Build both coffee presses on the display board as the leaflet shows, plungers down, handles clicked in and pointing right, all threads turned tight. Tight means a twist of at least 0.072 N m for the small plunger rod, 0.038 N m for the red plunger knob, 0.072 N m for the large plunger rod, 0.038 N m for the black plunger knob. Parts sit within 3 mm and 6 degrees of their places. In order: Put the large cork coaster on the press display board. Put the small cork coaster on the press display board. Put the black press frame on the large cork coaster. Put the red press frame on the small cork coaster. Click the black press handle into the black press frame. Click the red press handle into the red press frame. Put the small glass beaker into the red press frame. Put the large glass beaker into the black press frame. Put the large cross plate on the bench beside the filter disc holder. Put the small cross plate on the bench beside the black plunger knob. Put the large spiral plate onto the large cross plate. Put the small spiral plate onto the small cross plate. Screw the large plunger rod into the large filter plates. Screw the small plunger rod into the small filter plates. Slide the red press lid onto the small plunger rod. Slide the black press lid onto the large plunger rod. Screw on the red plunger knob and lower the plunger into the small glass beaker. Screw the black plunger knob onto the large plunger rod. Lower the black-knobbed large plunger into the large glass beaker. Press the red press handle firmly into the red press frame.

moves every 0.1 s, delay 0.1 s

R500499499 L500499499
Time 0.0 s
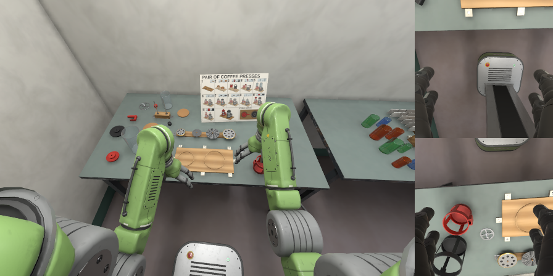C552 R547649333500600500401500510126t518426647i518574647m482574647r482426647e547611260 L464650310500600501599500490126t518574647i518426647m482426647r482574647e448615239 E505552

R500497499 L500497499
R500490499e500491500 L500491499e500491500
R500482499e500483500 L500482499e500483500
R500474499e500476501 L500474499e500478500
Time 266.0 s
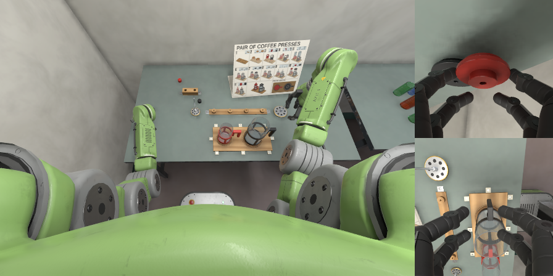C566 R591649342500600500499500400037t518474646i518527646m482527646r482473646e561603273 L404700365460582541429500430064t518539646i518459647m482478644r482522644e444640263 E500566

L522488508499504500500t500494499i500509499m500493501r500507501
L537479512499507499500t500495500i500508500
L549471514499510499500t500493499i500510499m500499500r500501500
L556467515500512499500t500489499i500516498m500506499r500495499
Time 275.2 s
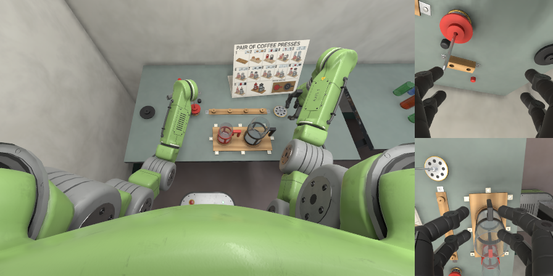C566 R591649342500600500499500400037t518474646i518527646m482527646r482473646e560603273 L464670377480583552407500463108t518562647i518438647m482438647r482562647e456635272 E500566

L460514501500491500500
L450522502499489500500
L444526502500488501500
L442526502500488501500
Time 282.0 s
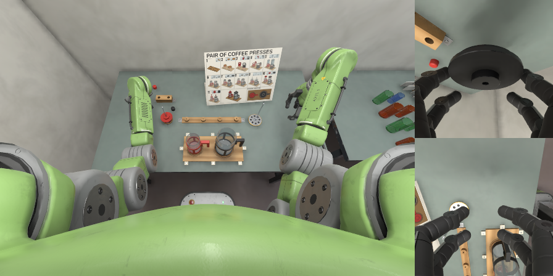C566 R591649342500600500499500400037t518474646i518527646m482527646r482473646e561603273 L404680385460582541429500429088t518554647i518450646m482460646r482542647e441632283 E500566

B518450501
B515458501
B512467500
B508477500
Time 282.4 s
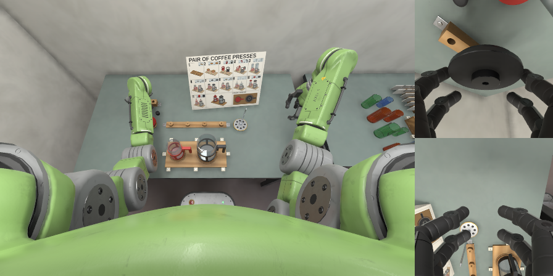C567 R590649342499600500499500400037t518474646i518527646m482527646r482473646e558603272 L403680384459582541429500429088t518554647i518450646m482460646r482542647e439632282 E500566

B504488500
hold
hold
hold
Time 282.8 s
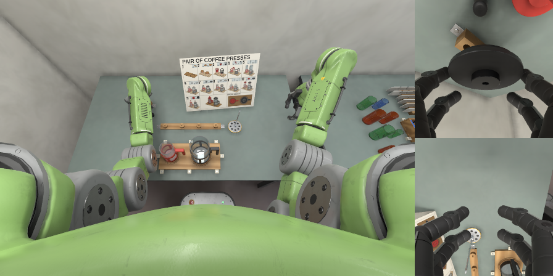C567 R590649342499600500499500400037t518474646i518527646m482527646r482473646e559603272 L403680384459582541429500429088t518554647i518450646m482460646r482542647e439632282 E500566

hold
hold
hold
hold
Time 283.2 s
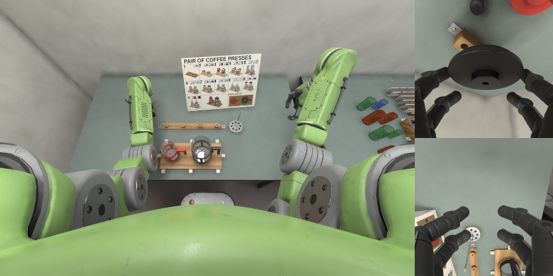C566 R591648342500600500499500400037t518474646i518527646m482527646r482473646e561603273 L404680385460582541429501429088t518554647i518450646m482460646r482542647e442632283 E500566

hold
hold
hold
L516496496499504499500
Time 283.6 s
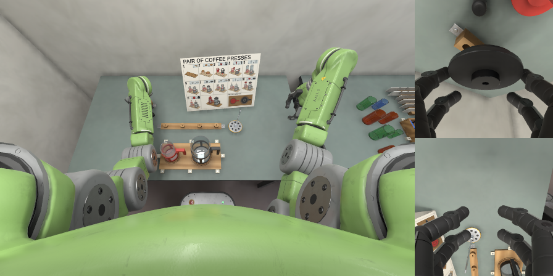C566 R591649342500600500499500400037t518474646i518527646m482527646r482473646e560603273 L404680385460582541429500429088t518554647i518450646m482460646r482542647e441632283 E500566

L534491493498507499500
L551487490497511499500
L560485488497513499500
L564485487497514498500
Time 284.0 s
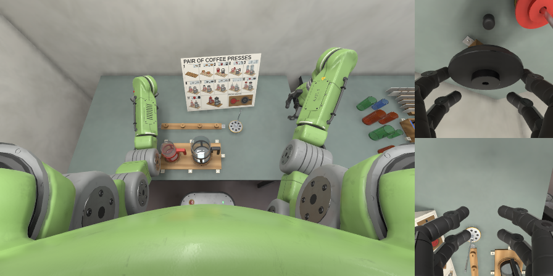C566 R591649342500600500499500400037t518474646i518527646m482527646r482473646e561603273 L416677383464583542423500436088t518554647i518450646m482460646r482542647e445633279 E500566

L565485487498515498500
L564485488498515498500
L564485487498515499500
L564485487498515499500
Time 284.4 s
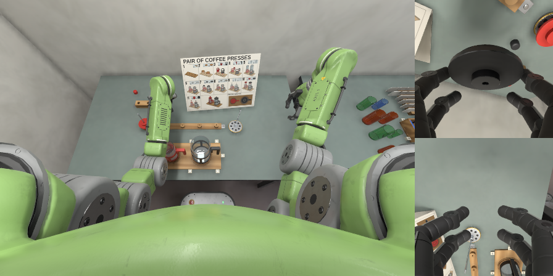C566 R591649342500600500499500400037t518474646i518527646m482527646r482473646e560603273 L442671378475585546412499453088t518554647i518450646m482460646r482542647e450634274 E500566

L564485487499515498500
L564485488499515498500
L564485488500515499500
L564485487500515499500
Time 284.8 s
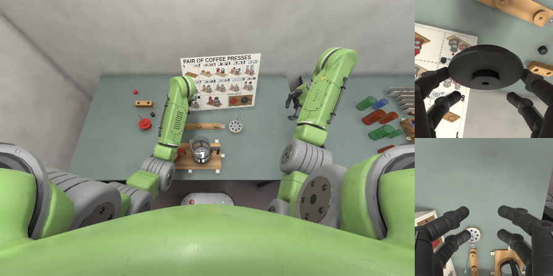C566 R591649342500600500499500400037t518474646i518527646m482527646r482473646e560603273 L469665373486586549404500472088t518554647i518450646m482460646r482542647e456634271 E500566

L564485487501515499500
L563485488501515499500
L563485488502515499500
L563485487502515499500
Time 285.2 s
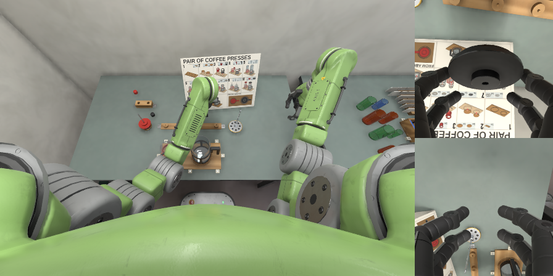C566 R591649342500600500499500400037t518474646i518527646m482527646r482473646e560603273 L496660368496586551400500493088t518554647i518450646m482460646r482542647e463632272 E500566

L564484487502515499500
L563485487503514499500
L561485488503514499500
L551487489503512499500
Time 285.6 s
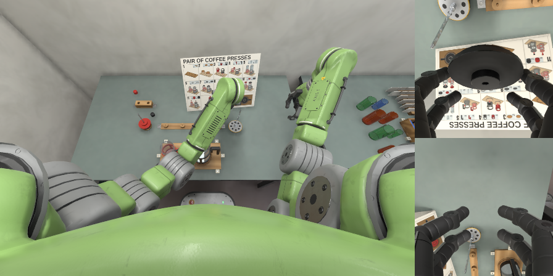C566 R591649342500600500499500400037t518474646i518527646m482527646r482473646e560603273 L522654363508584554401500513088t518554647i518450646m482460646r482542647e472629273 E500566

L538490492503510499500
L521495495
hold
L499498499
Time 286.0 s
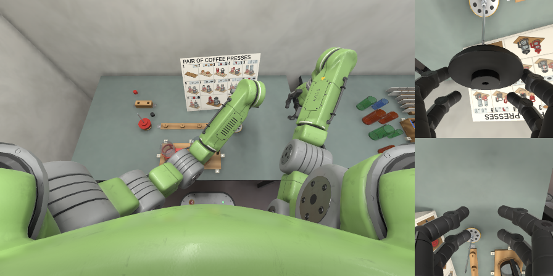C566 R591649342500600500499500400037t518474646i518527646m482527646r482473646e560603273 L539650360515582555404500527088t518554647i518450646m482460646r482542647e479626274 E500566

hold
hold
hold
hold
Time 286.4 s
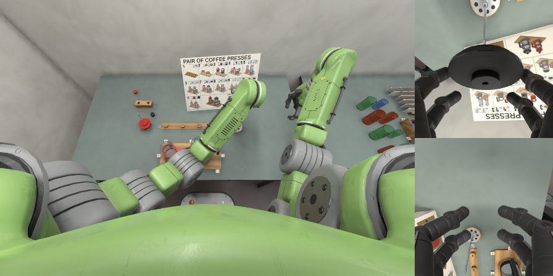C566 R591649342500600500499500400037t518474646i518527646m482527646r482473646e560603273 L540650360516582555404500527088t518554647i518450646m482460646r482542647e479626274 E500566

L499499498
hold
hold
hold
L499514500
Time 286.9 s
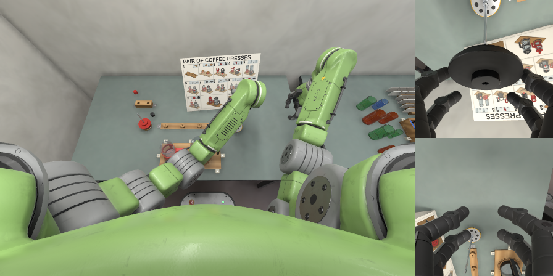C566 R591649342500600500499500400037t518474646i518527646m482527646r482473646e560603273 L540650360516582555404500527088t518554647i518450646m482460646r482542647e479626274 E500566

L500528501
L500535501
L500529500
L499518499
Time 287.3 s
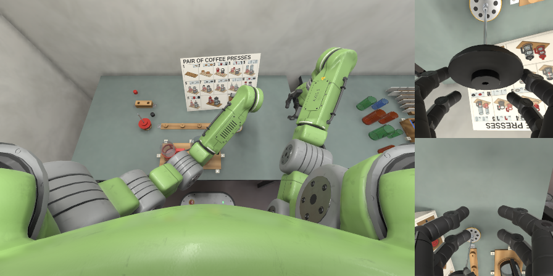C566 R591649342500600500499500400037t518474646i518527646m482527646r482473646e560603273 L540659361515582555404500527088t518554647i518450646m482460646r482542647e478628273 E500566

hold
hold
hold
L499500499
L499501499
